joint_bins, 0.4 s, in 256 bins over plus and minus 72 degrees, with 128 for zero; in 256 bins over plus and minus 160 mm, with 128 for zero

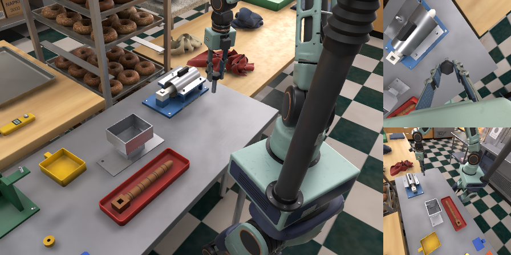R joints 35 29 35 108 -21 50 -163, 490 -56 145, 0 0 -100, -11 -99 0, 36. Torso joints 410. Base. Camera -368 606 822, 63 -41 -66, -52 -86 5

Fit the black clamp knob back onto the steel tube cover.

123 129 133 105 130 151 123 45 128 128 128 128
